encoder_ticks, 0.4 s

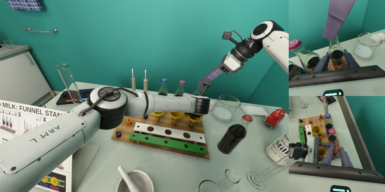R joints 89 15 -55 30 84 -88 -54, 694 -152 227, 20 46 -87, 92 -39 0, 28. L joints 83 -14 -105 49 -147 49 -98, 704 -152 115, 83 -20 -53, -23 -97 0, 57. Torso joints 396. Base. Head 12 38. Camera 154 18 528, 77 16 -62, 21 -98 0
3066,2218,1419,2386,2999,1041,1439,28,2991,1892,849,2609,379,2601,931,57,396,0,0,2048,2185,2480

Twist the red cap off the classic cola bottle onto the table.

3099,2235,1430,2407,2991,1010,1485,18,2991,1891,849,2608,380,2600,930,49,396,0,0,2048,2185,2480
